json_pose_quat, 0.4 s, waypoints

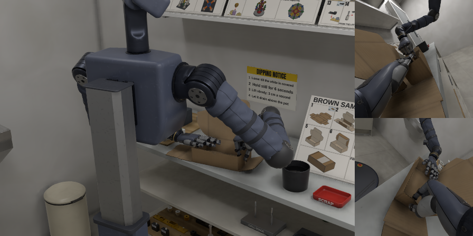R 452 -182 43, 0 2 -100, 1 100 2, 0, tips 13 37 124, 17 54 126, 6 45 62, -10 43 56, -22 42 51. L 462 15 -3, -8 -58 -81, -9 81 -57, 28, tips 55 -104 74, 26 -140 101, 4 -153 102, -18 -145 97, -40 -123 84. Base. Camera -1136 -872 878, 79 49 -36, 51 -86 -4
{"right": {"position": [0.452, -0.182, 0.043], "rotation": [0.000, -0.006, -1.000, -0.008], "gripper": 0.000, "thumb": [0.013, 0.037, 0.124], "index": [0.017, 0.054, 0.126], "middle": [0.006, 0.045, 0.062], "ring": [-0.010, 0.043, 0.056], "little": [-0.022, 0.042, 0.051]}, "left": {"position": [0.462, 0.015, -0.003], "rotation": [0.053, 0.028, -0.951, 0.303], "gripper": 0.028, "thumb": [0.055, -0.104, 0.074], "index": [0.026, -0.140, 0.101], "middle": [0.004, -0.153, 0.102], "ring": [-0.018, -0.145, 0.097], "little": [-0.040, -0.123, 0.084]}, "base": [0.000, 0.000, 0.000]}

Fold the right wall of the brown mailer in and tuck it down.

{"right": {"position": [0.447, -0.203, 0.099], "rotation": [0.001, -0.006, -1.000, -0.008], "gripper": 0.017, "thumb": [0.014, 0.024, 0.124], "index": [0.015, 0.070, 0.125], "middle": [0.006, 0.044, 0.069], "ring": [-0.010, 0.041, 0.061], "little": [-0.022, 0.041, 0.054]}, "left": {"position": [0.459, 0.017, -0.018], "rotation": [0.072, 0.034, -0.951, 0.299], "gripper": 0.030, "thumb": [0.058, -0.101, 0.076], "index": [0.026, -0.142, 0.098], "middle": [0.004, -0.154, 0.102], "little": [-0.041, -0.122, 0.087]}}
